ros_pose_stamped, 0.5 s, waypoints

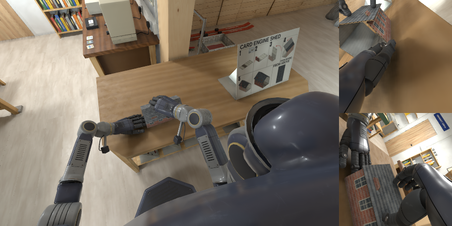R 438 -158 904, 54 -5 -84, 65 66 38, 62, tips 15 8 124, 21 86 125, 4 85 125, -12 86 122, -27 88 109. L 460 -6 759, 2 -28 -96, -1 96 -28, 30, tips 55 -104 74, 27 -144 97, 4 -154 101, -18 -145 97, -39 -123 85. Base. Camera 91 -31 1448, 48 -25 -84, -45 -89 0
right_pose: {position: {x: 0.4377, y: -0.1577, z: 0.9037}, orientation: {x: 0.401, y: 0.871, z: 0.096, w: 0.267}}
right_gripper: {position: 0.0625}
right_thumb: {thumb_x: 0.0146, thumb_y: 0.0080, thumb_z: 0.1240}
right_index: {index_x: 0.0209, index_y: 0.0855, index_z: 0.1254}
right_middle: {middle_x: 0.0042, middle_y: 0.0854, middle_z: 0.1253}
right_ring: {ring_x: -0.0125, ring_y: 0.0861, ring_z: 0.1217}
right_little: {little_x: -0.0274, little_y: 0.0883, little_z: 0.1091}
left_pose: {position: {x: 0.4595, y: -0.0063, z: 0.7587}, orientation: {x: -0.006, y: 0.990, z: -0.143, w: 0.011}}
left_gripper: {position: 0.0300}
left_thumb: {thumb_x: 0.0553, thumb_y: -0.1038, thumb_z: 0.0739}
left_index: {index_x: 0.0267, index_y: -0.1436, index_z: 0.0968}
left_middle: {middle_x: 0.0043, middle_y: -0.1539, middle_z: 0.1012}
left_ring: {ring_x: -0.0176, ring_y: -0.1449, ring_z: 0.0975}
left_little: {little_x: -0.0395, little_y: -0.1225, little_z: 0.0852}
base: {forward: 0.0000, left: 0.0000, turn_left: 0.000}

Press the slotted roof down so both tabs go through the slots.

right_pose: {position: {x: 0.4375, y: -0.1576, z: 0.8989}, orientation: {x: 0.395, y: 0.855, z: 0.115, w: 0.314}}
right_gripper: {position: 0.0623}
right_thumb: {thumb_x: 0.0146, thumb_y: 0.0078, thumb_z: 0.1241}
right_index: {index_x: 0.0209, index_y: 0.0855, index_z: 0.1255}
right_middle: {middle_x: 0.0041, middle_y: 0.0856, middle_z: 0.1253}
right_ring: {ring_x: -0.0125, ring_y: 0.0863, ring_z: 0.1217}
right_little: {little_x: -0.0274, little_y: 0.0884, little_z: 0.1091}
left_pose: {position: {x: 0.4573, y: -0.0026, z: 0.7441}, orientation: {x: -0.009, y: 0.995, z: -0.101, w: 0.001}}
left_gripper: {position: 0.0149}
left_thumb: {thumb_x: 0.0554, thumb_y: -0.1037, thumb_z: 0.0739}
left_index: {index_x: 0.0266, index_y: -0.1396, index_z: 0.1009}
left_middle: {middle_x: 0.0025, middle_y: -0.1249, middle_z: 0.1241}
left_ring: {ring_x: -0.0175, ring_y: -0.1433, ring_z: 0.0993}
left_little: {little_x: -0.0395, little_y: -0.1220, little_z: 0.0858}
base: {forward: 0.0000, left: -0.0001, turn_left: 0.000}
